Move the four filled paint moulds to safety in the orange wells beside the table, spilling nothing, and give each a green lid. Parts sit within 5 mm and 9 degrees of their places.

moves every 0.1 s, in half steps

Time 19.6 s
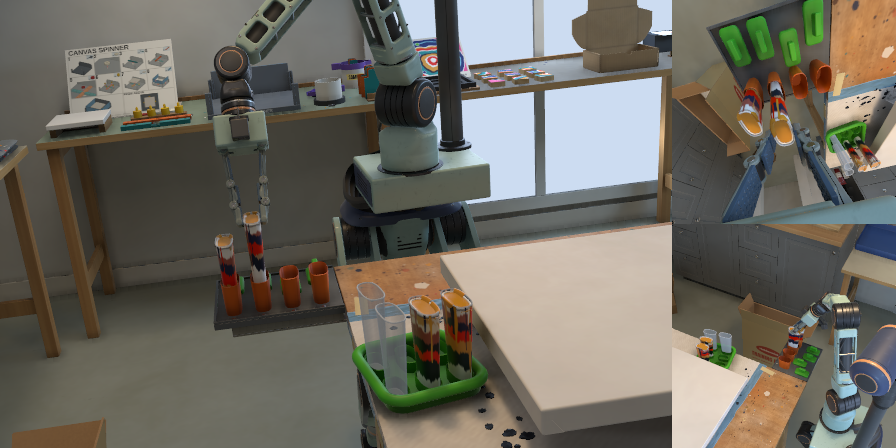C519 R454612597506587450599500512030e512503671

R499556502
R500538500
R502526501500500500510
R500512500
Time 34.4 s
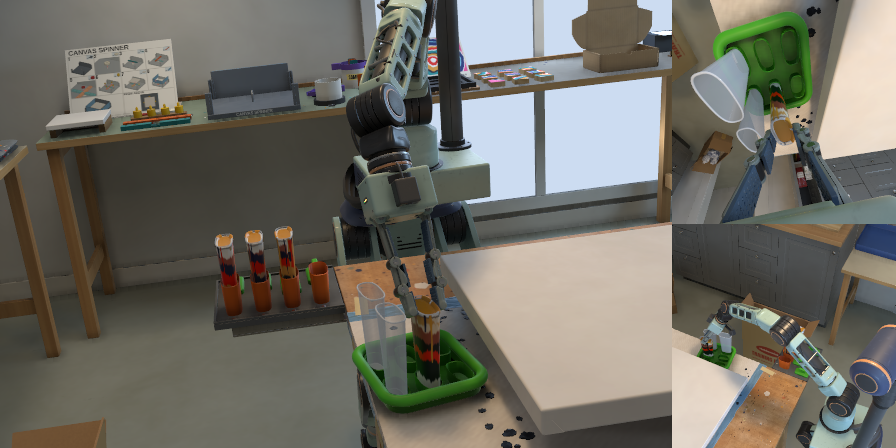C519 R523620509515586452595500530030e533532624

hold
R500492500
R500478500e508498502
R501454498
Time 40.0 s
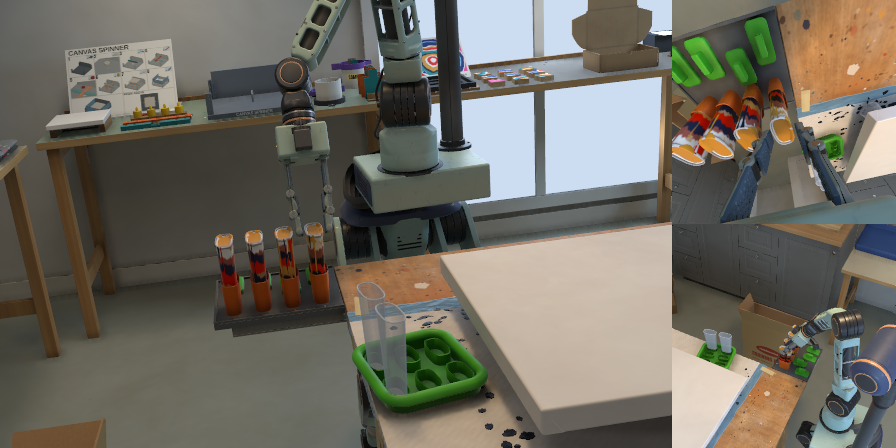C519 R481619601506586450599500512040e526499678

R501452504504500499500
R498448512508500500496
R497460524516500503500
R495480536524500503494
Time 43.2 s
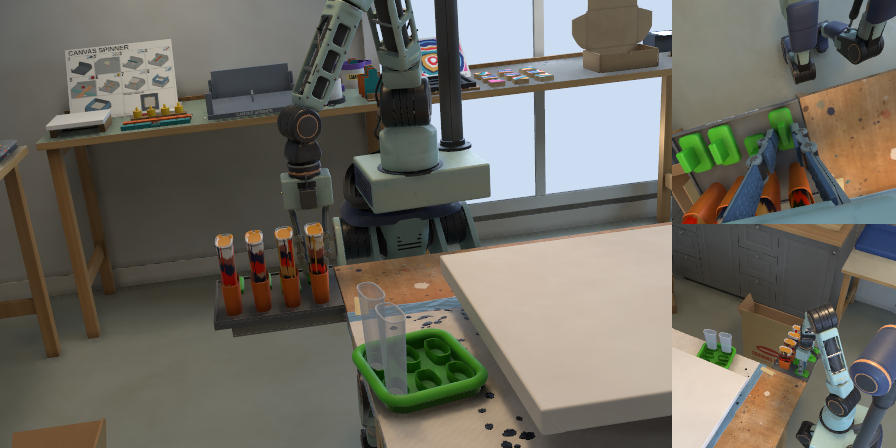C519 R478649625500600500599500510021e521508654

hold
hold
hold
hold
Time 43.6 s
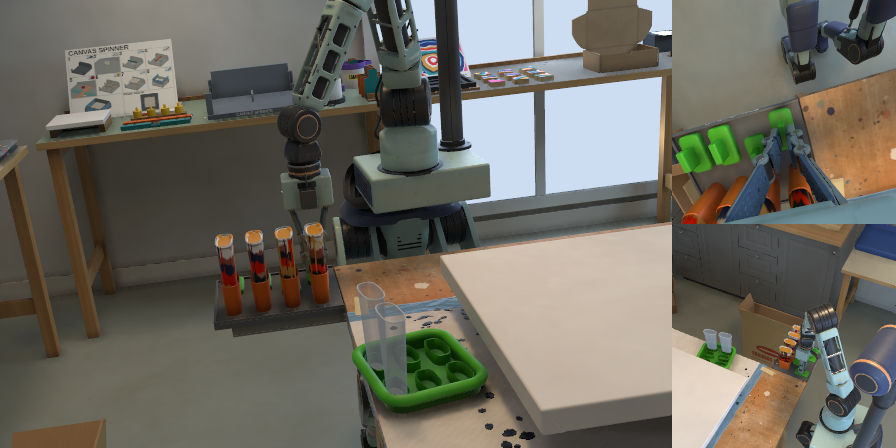C519 R478649625500600500599500510011e521508654

hold
hold
R500486500
R500470500
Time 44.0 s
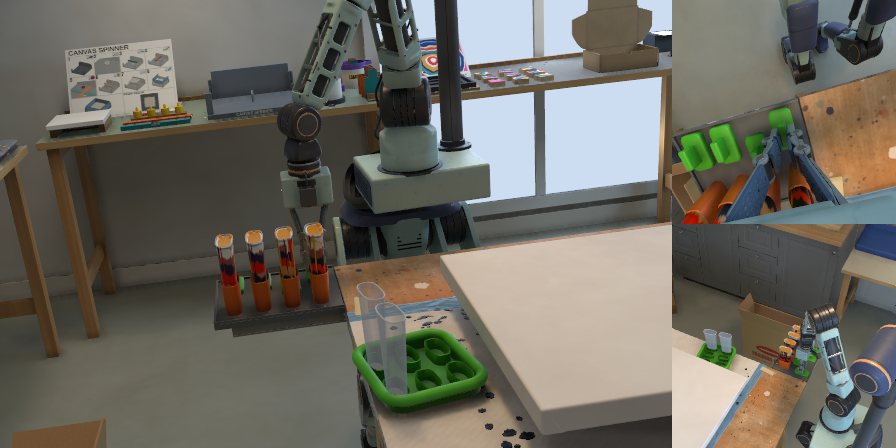C519 R478647625500600500599500511011e522508654

R500442500
R501420498
R500404500
R500400500500498500500
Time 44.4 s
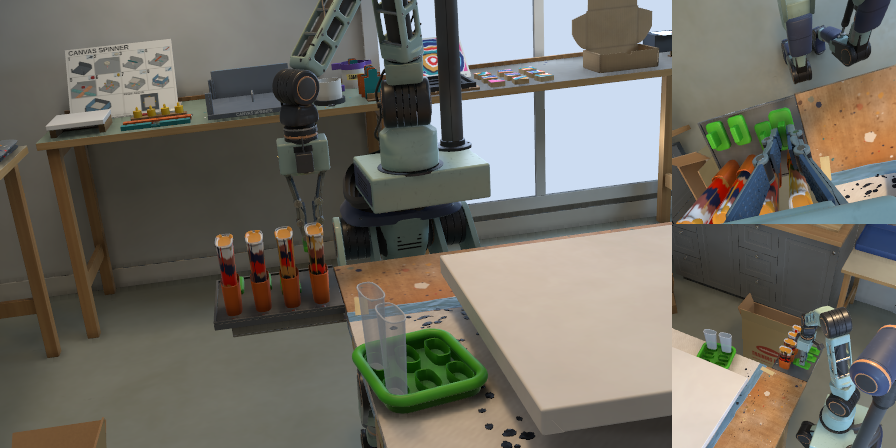C519 R478632624500600500599500511011e526502668

R499398496
R500398492
R503416478
R504436457
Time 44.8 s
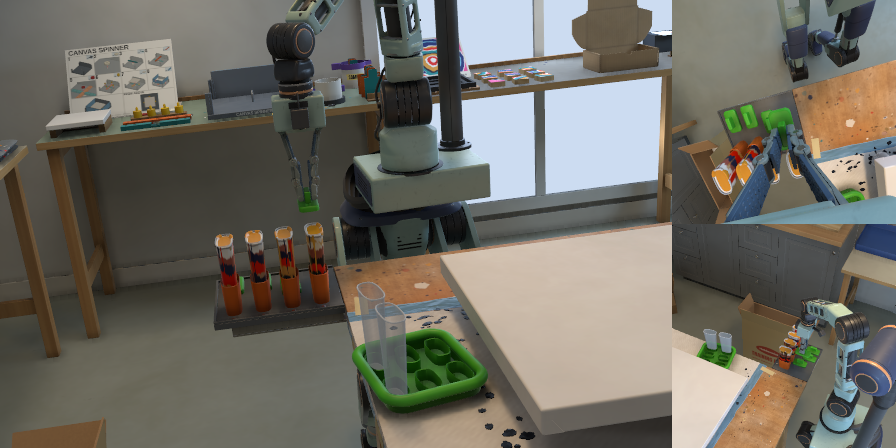C519 R479609621500600499599500511011e528499682

R508462433
R510480417
R511498416
R510510426
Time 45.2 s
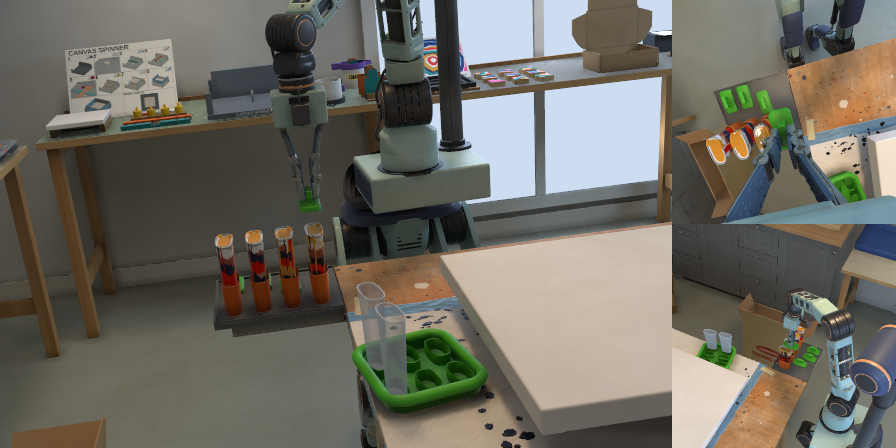C519 R480605606500600500599500512011e529501671

R506516452
R503518478
R500512494
hold
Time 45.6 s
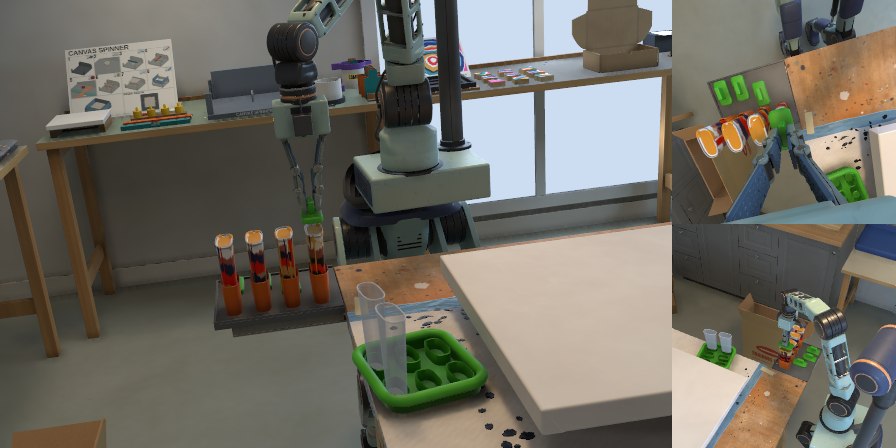C519 R481609599500600500599500512011e529503664

hold
hold
R501512502
R501524502502498501500
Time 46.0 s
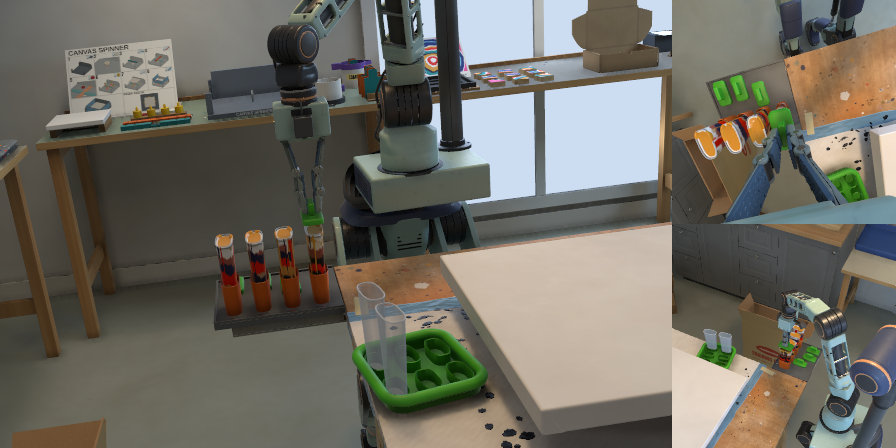C519 R481610600500600500599500512011e529503664

R502528501
R502526501
R499522502
R500516500
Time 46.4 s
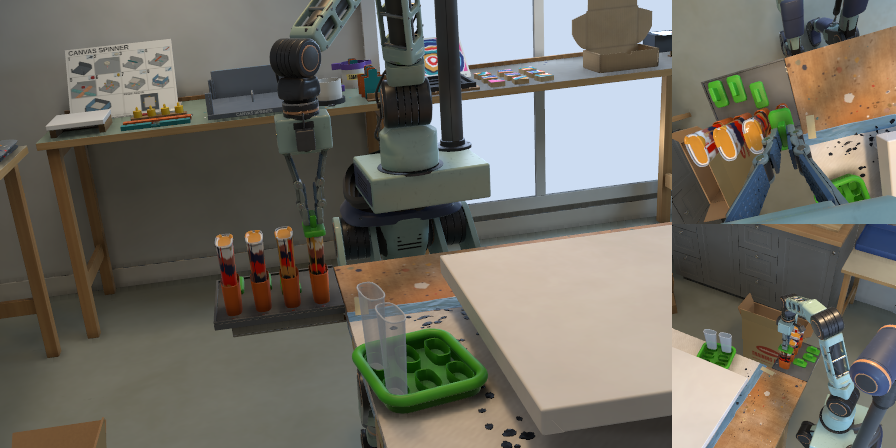C519 R481616600500600500599500512011e529504661

R500508500
hold
hold
R500502500
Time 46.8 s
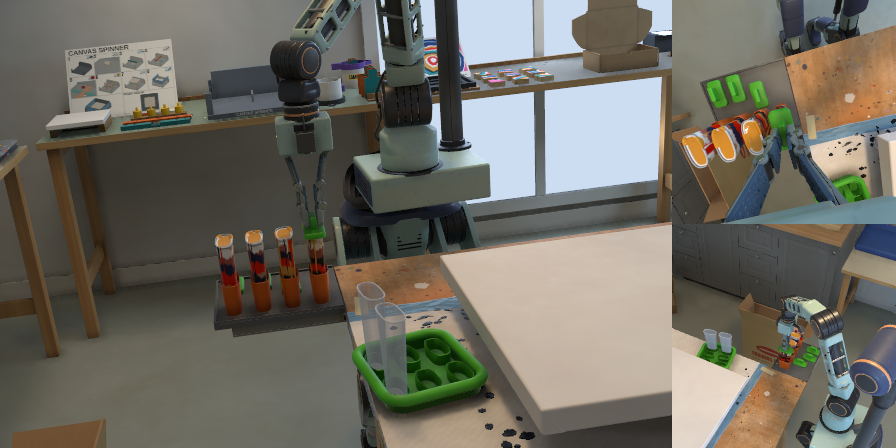C519 R481616600500600500599500512011e529504661

R500502500500500500515
hold
hold
hold
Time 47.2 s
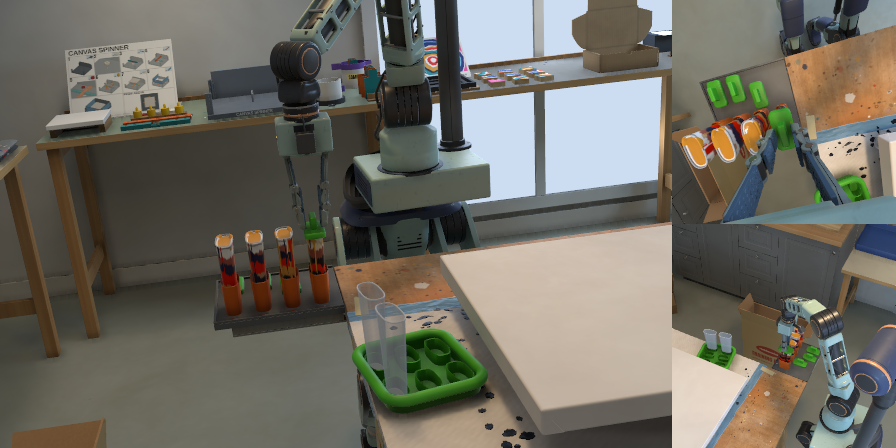C519 R481617600500600500599500512026e529504661

hold
hold
R500484500
R498468501
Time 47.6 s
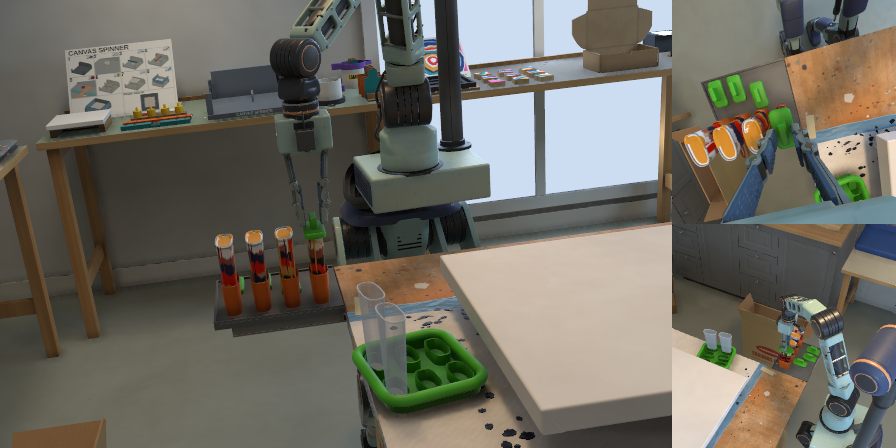C519 R482615600500600500599500512026e529504661

R491462508
R485466516
R464480535
R446502553500498500500
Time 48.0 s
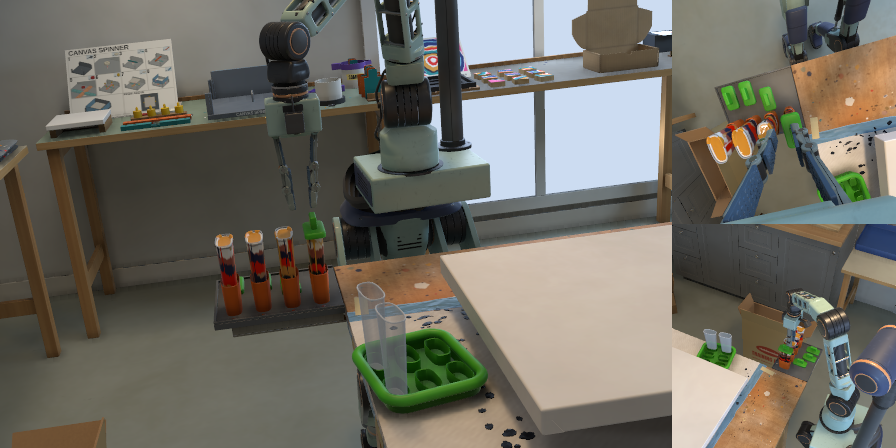C519 R476609606500600500599500513026e528502666

R443526556500496500500
R452544548
R467572532502498501500e488514463
R482592518e487522446
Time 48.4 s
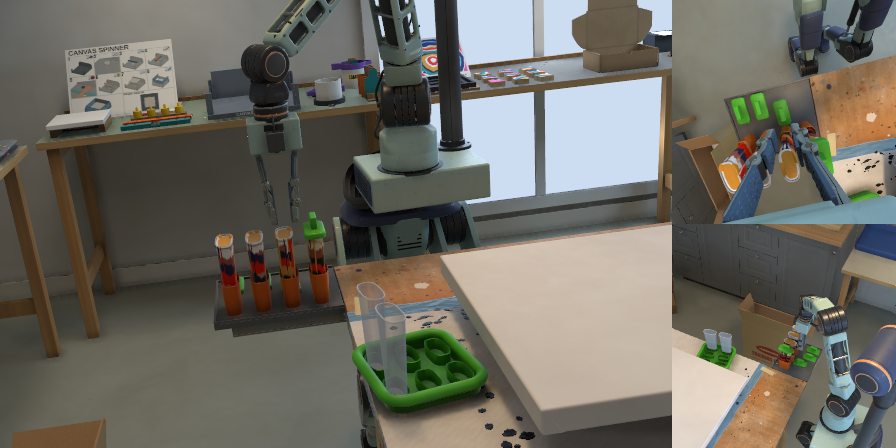C519 R467621615500600500599500515026e524504663

R494600507e484526443
R499594502e481528446
R500570500e485522460
R500542500
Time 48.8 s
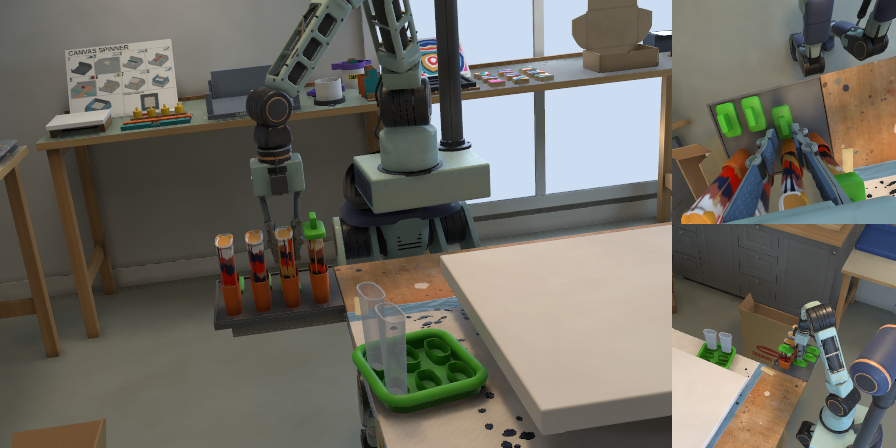C519 R466638615500600501599500515026e520510652

R500520500
hold
hold
hold
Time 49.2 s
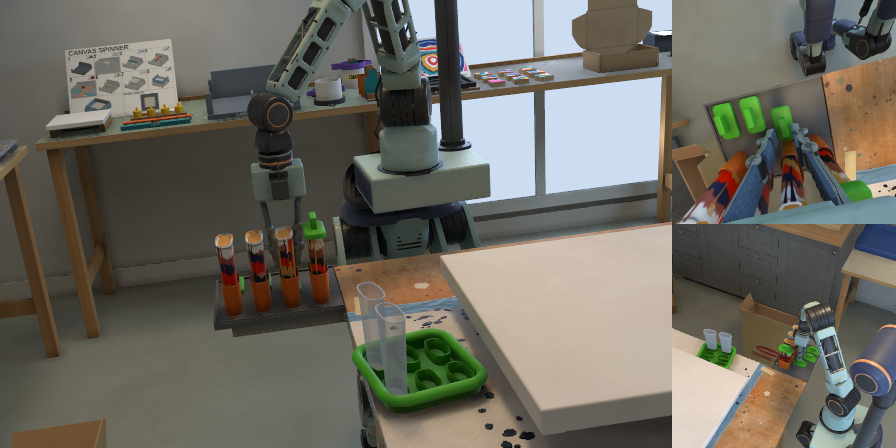C519 R466641615500600501599500515026e520510650

hold
R500508500
R500518500498500499500
R500530500
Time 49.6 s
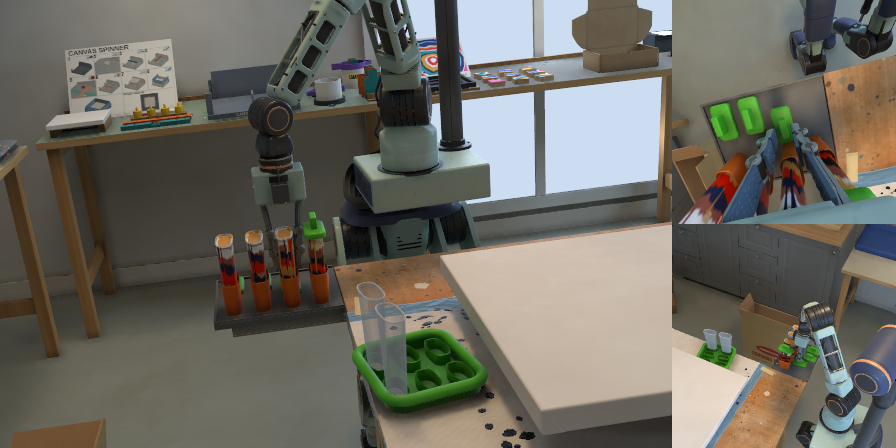C519 R466643615500600500599500515026e519511650

R500536500
R501532498
R500522500
R500510500
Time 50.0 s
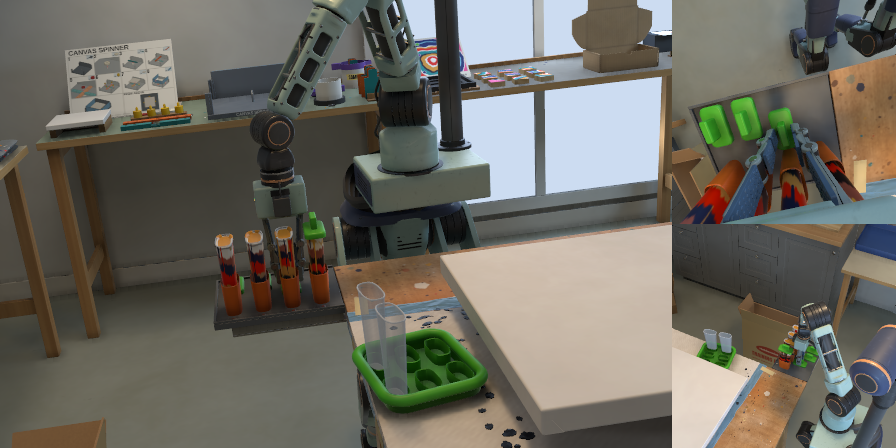C519 R466649615500600500599500515026e516514646

R500502500
hold
R500500500500500500482
hold
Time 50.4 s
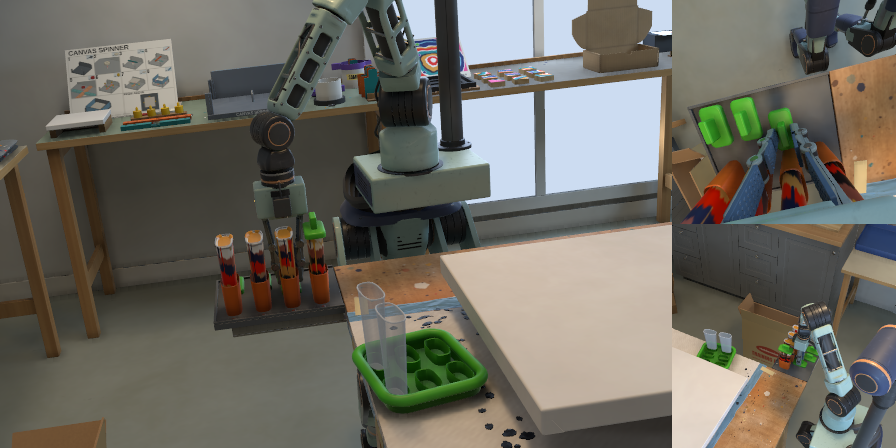C519 R466649615500600500599500515024e516514646

hold
hold
hold
hold
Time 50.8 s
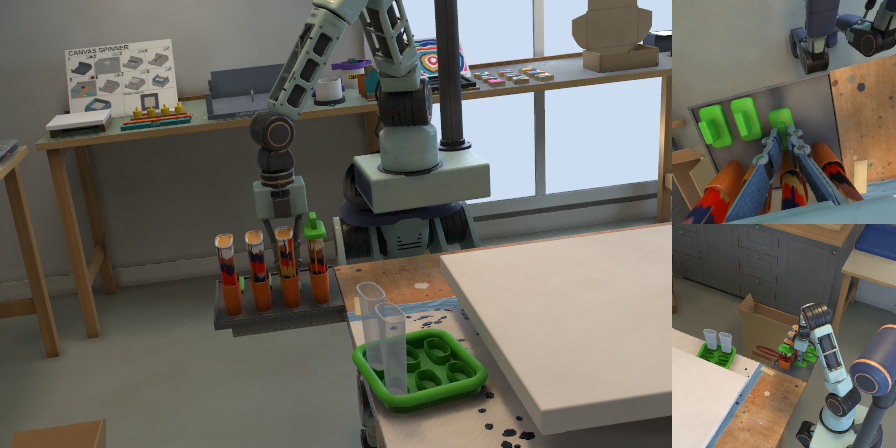C519 R466649615500600500599500515011e516514646

R500488508500500500497
R499474518500500500497
R497454524500502500497
R496436526500502500504
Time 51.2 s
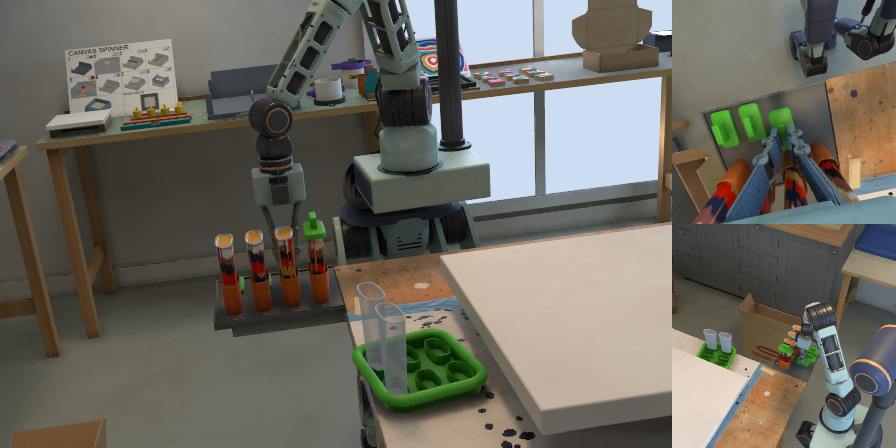C519 R465642619500600499599500514011e518511651

R497416518
R498406506
R499398498
R500398494501502498500
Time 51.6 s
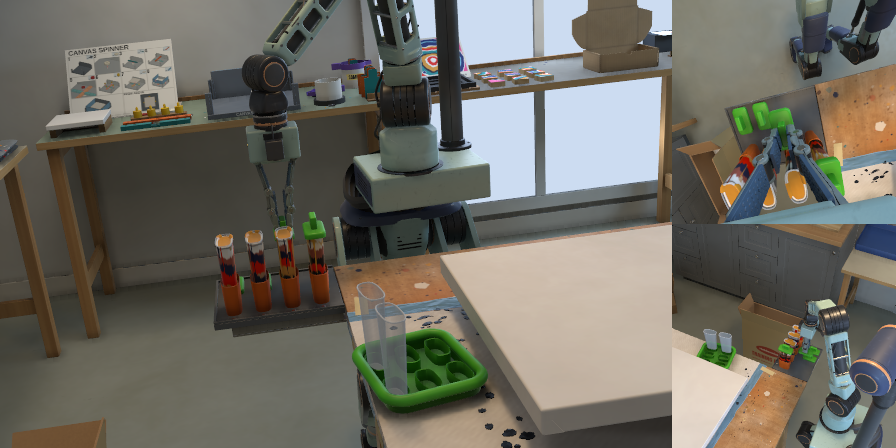C519 R465621620500600499599500514011e523503664

R499406481
R502420465502502501500
R507446443502502501500
R509472428
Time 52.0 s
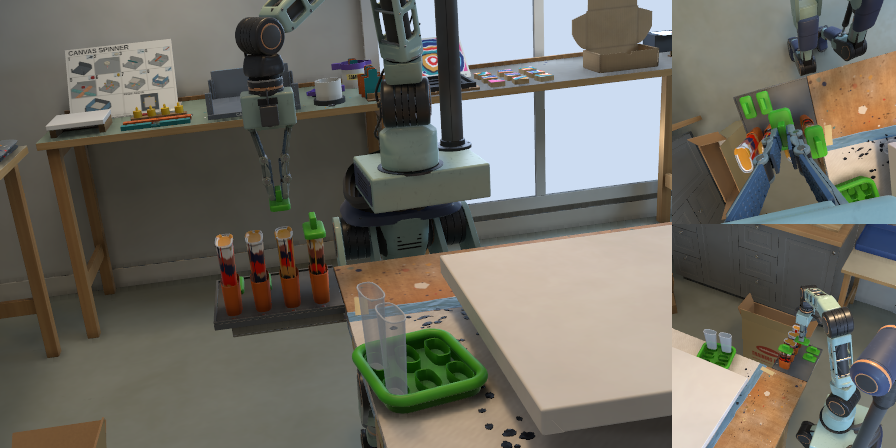C519 R466606613500600500599500512011e525502669

R509496421
R509508423e503524440
R505516447e505518456
R503520478
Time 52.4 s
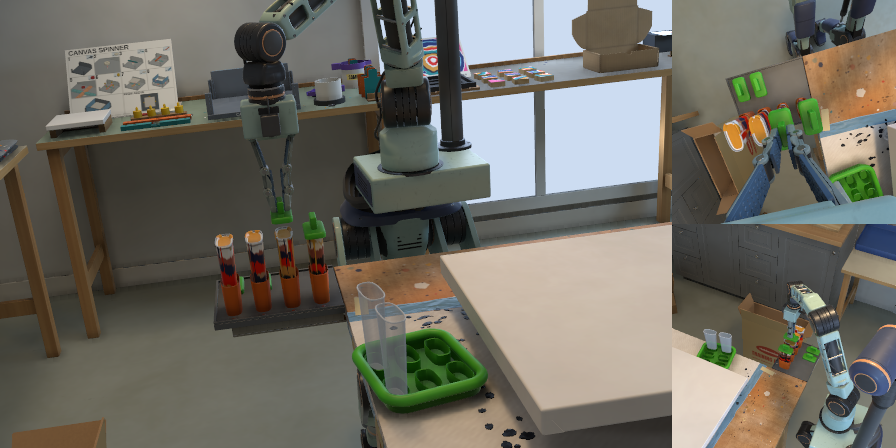C519 R467608598500600500599500512011e525506657

R499512496
R501504498
hold
hold
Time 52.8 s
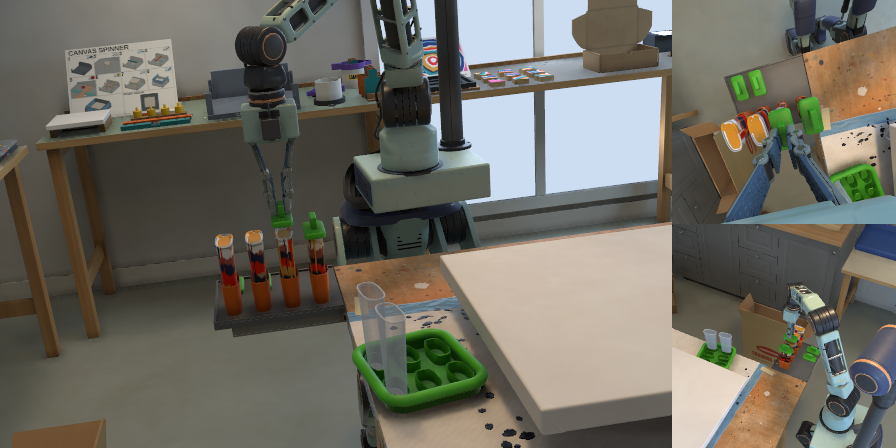C519 R468609598500600500599500512011e525507656

R500512500
R499524502
R499528502
R500526500
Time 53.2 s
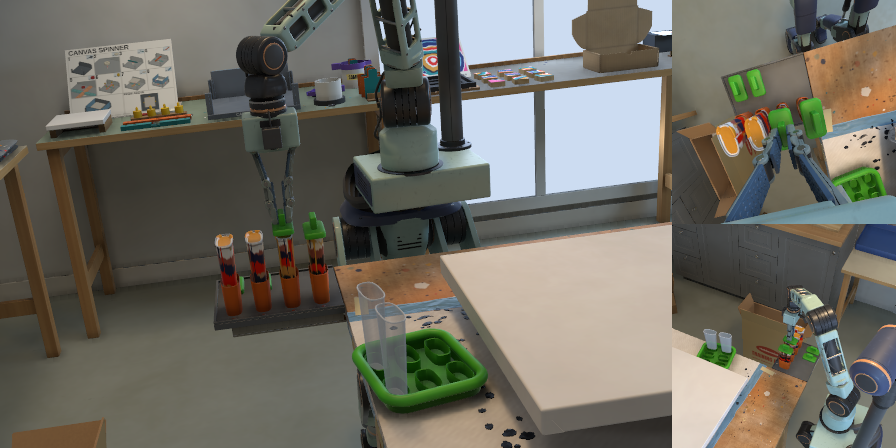C519 R468613598500600500599500512011e525507655

R502522501
R500516500
R500508500
hold
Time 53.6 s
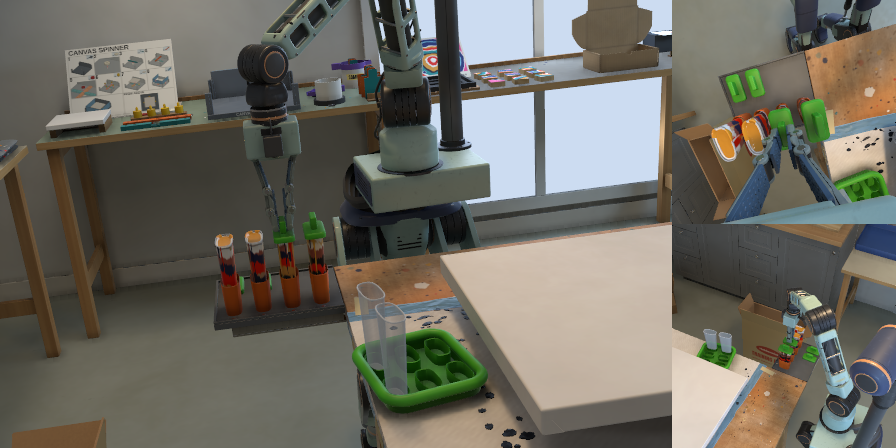C519 R468616598500600500599500512011e524508653

hold
R502502501500500500515
hold
hold
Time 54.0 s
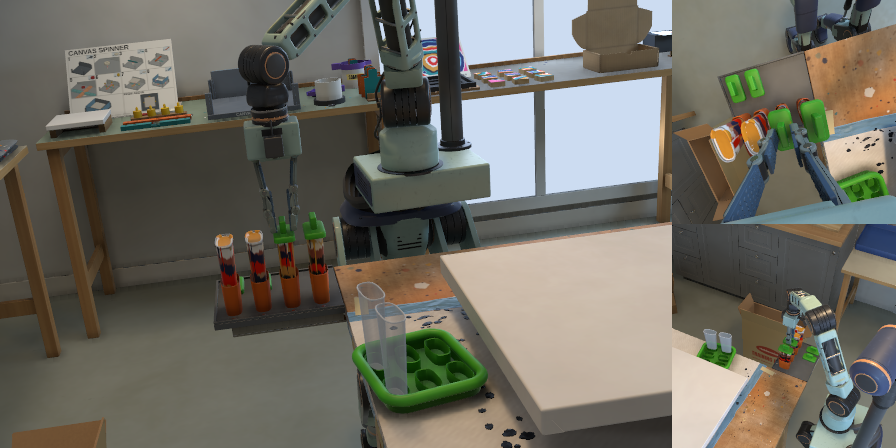C519 R468617598500600500599500512026e525508653

hold
hold
hold
R498486499
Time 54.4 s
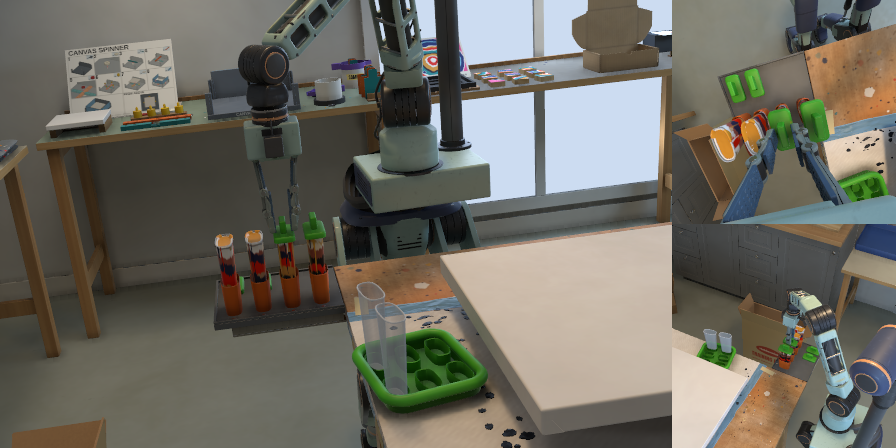C519 R468616598500600500599500512026e525508653

R498472499
R496462505
R489462515
R474476536
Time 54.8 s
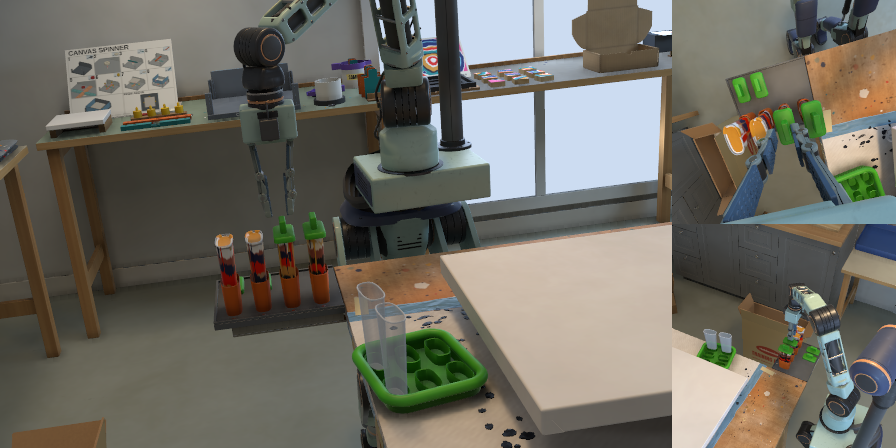C519 R466609600500600499599500512026e525506657

R460494555
R450506570
R446514576
R452532569
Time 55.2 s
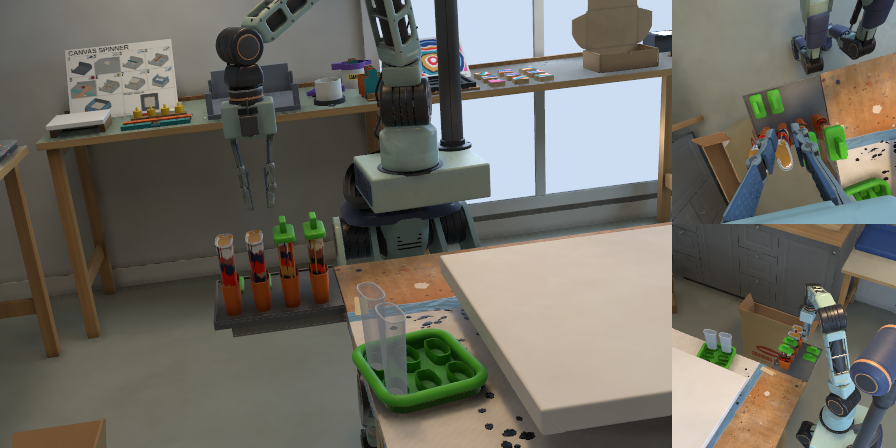C519 R455611616500600499599500512026e521505662

R465552552
R481574530
R490592514
R496596505
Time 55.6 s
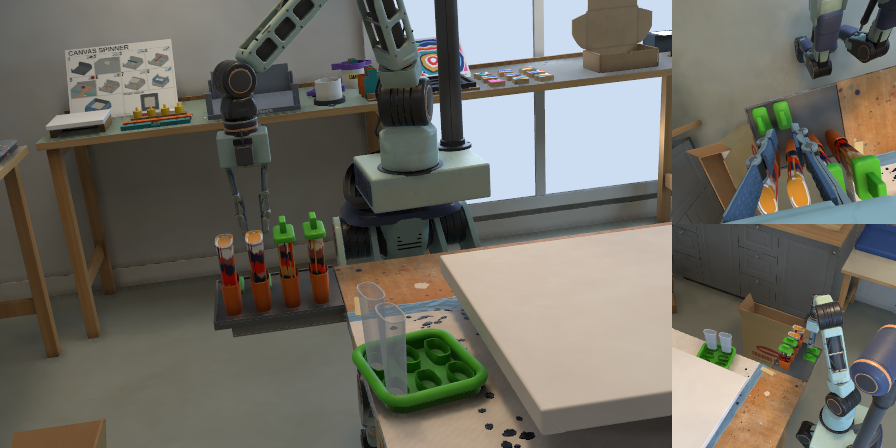C519 R451625621500600499599500512026e516508657

R499590502e479530452
R500564500
R500538500
R500518500
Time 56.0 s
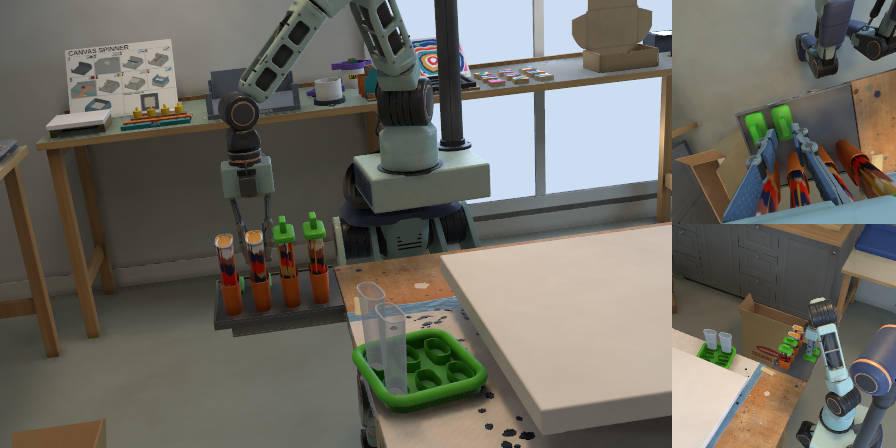C519 R451640622500600500599500512026e512513649

hold
hold
hold
R500508500
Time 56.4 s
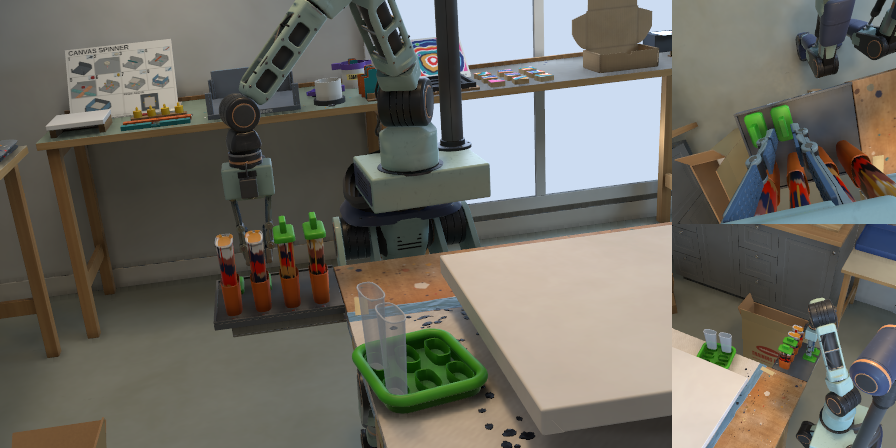C519 R451641621500600500599500512026e512513649

R500518500
R500528500500502500500
R498534499
R498532499
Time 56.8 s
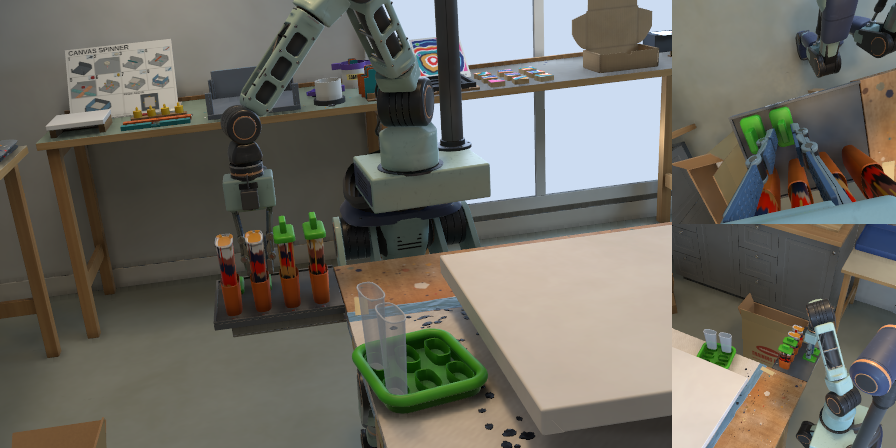C519 R451647621500600500599500511026e509515646

R500522500
R500510500
hold
hold
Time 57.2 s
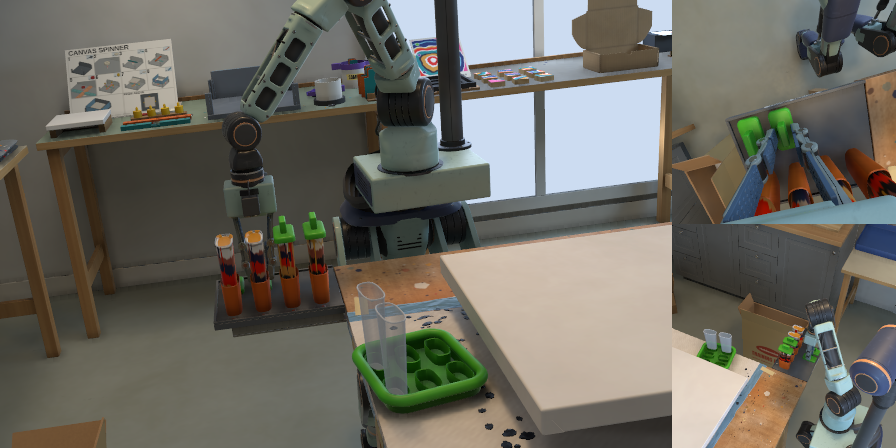C519 R451650621500600500599500511026e508517645

R500500500500500500482
hold
hold
hold
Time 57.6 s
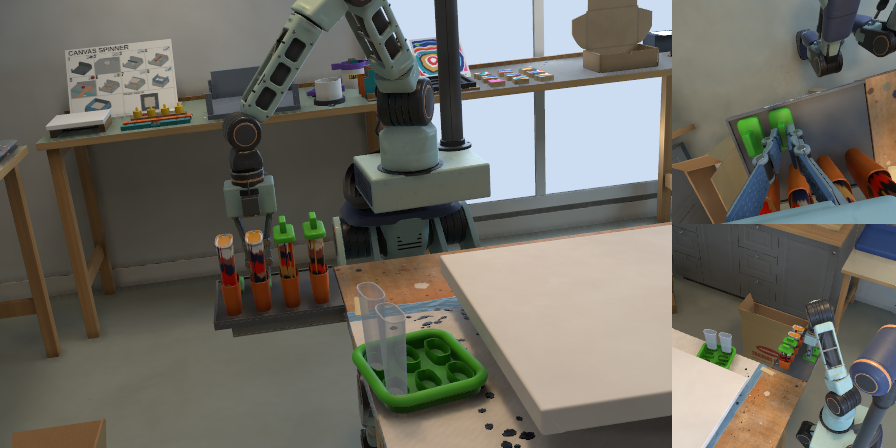C519 R451650621500600500599500511011e508517645

hold
hold
R500486500500500500497
R500468500500500500497
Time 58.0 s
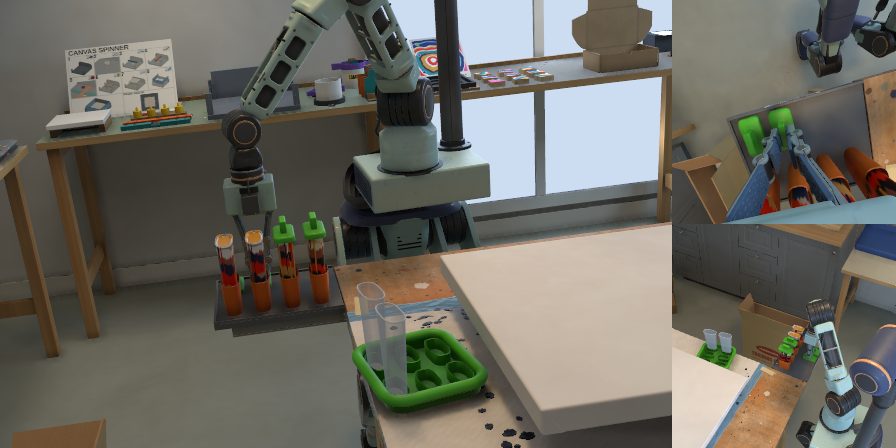C519 R451649621500600500599500511011e508516646

R500442500500500500504
R500420500
R501404498
R501400498
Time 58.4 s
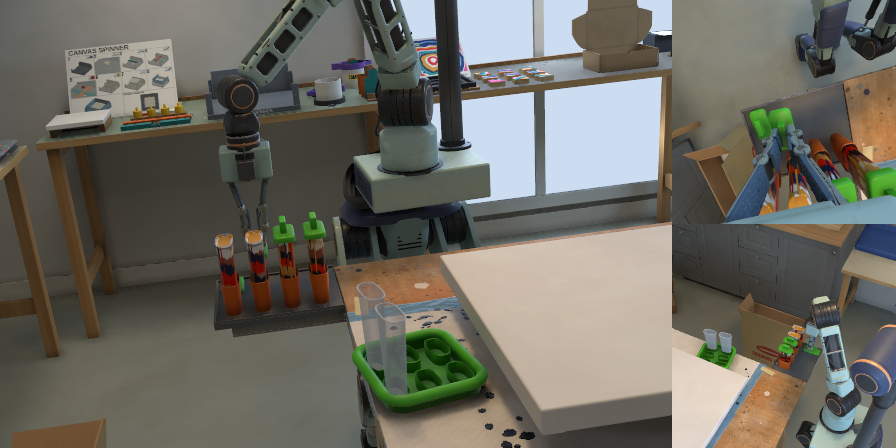C519 R451629621500600499599501511011e514510654

R499398496
R500402492
R503414476
R504436457
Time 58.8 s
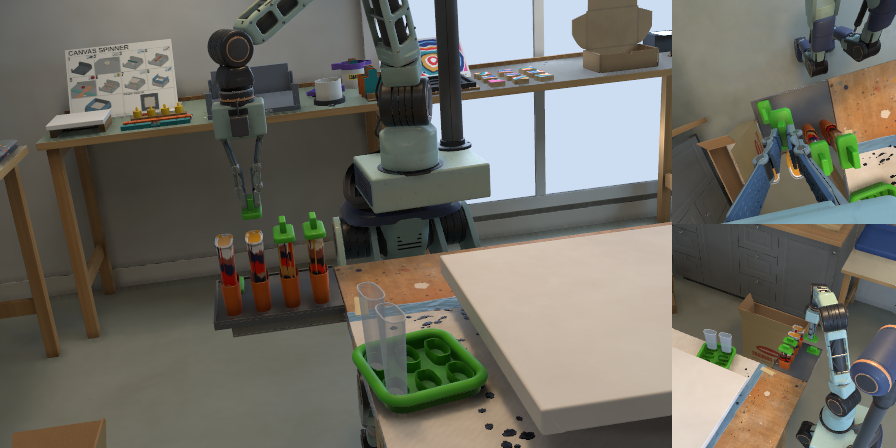C519 R451609617500600499599500511011e519505662

R507462435e507512471
R510484419500498500500e504522453
R511500416
R507510427
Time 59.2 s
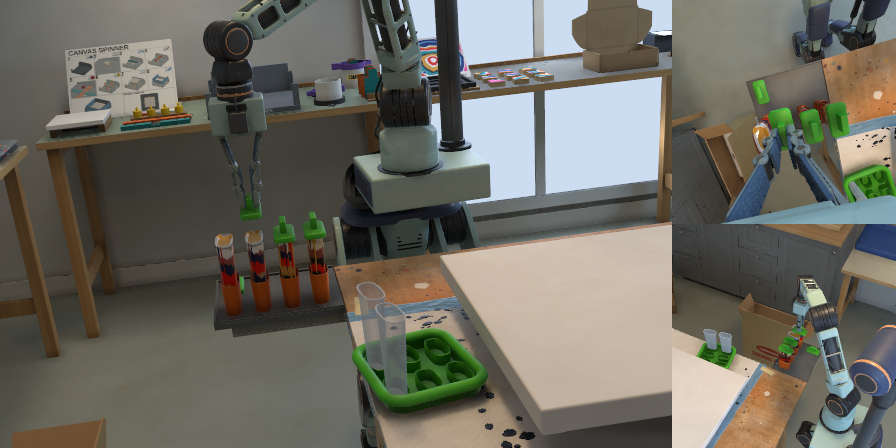C519 R453606601500600500599500512011e520509654

R506516454
R502518480
R502512494
hold
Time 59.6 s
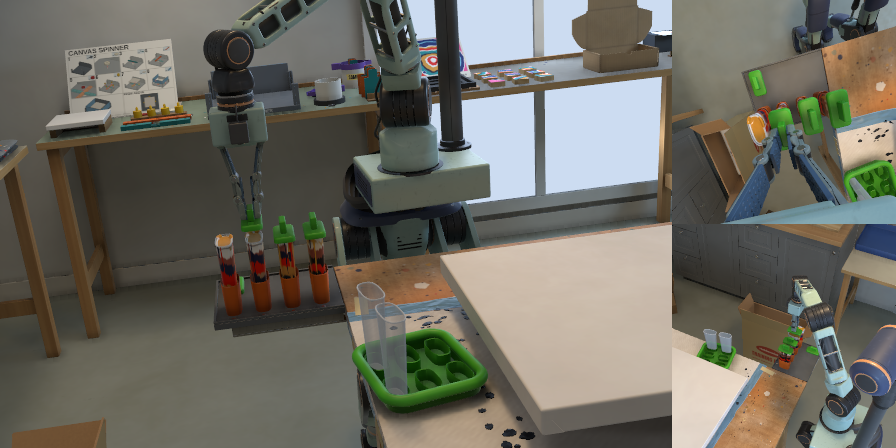C519 R454609596500600500599500512011e519511649

R500500500
hold
hold
hold
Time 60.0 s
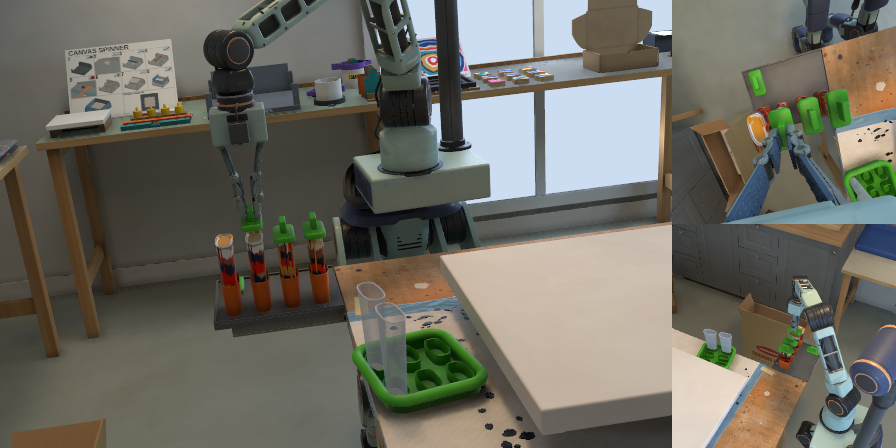C519 R454609596500600499599500512011e519511649

R500512500
R502524501
R500528500
R500526500
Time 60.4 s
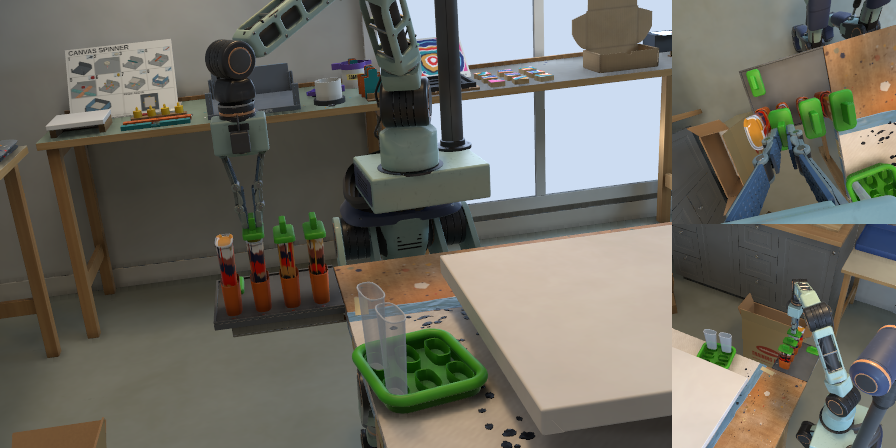C519 R454614596500600500599500512011e518512648

R500522500
R500516500
R500508500
R500502500
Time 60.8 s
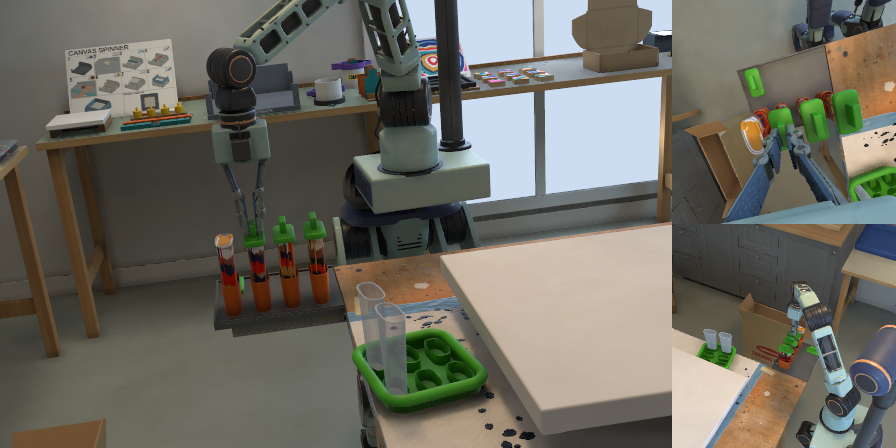C519 R454616596500600500599500512011e518513647

hold
hold
R500502500500500500515
hold
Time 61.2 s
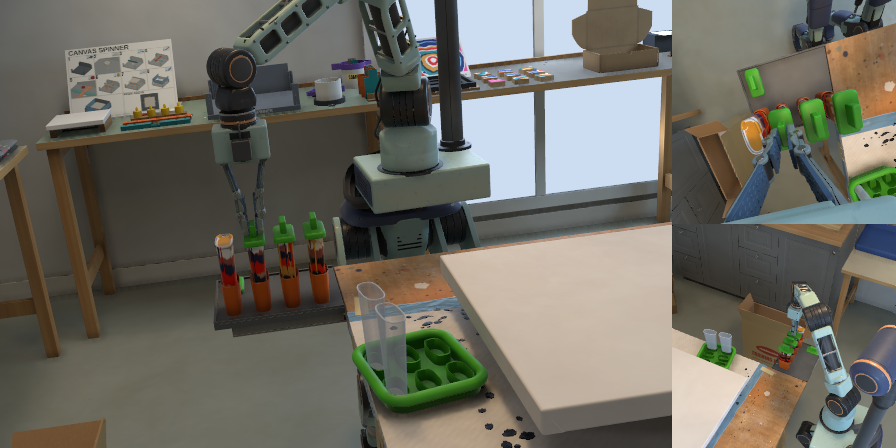C519 R454617596500600500599500512015e518513647

hold
hold
hold
hold
